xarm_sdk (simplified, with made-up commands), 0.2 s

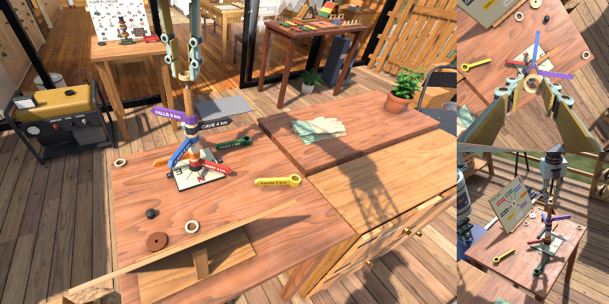R 921 7 387, -1 0 -100, 70 71 0, 39. Base. Camera 350 144 617, 66 -32 -68, -41 -91 3
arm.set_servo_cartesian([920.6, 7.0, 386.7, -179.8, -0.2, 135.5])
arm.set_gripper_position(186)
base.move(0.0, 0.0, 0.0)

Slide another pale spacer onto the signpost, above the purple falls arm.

arm.set_servo_cartesian([919.8, 6.5, 361.7, -180.0, -0.7, 135.5])
arm.set_gripper_position(142)
base.move(0.1, 0.1, 0.0)
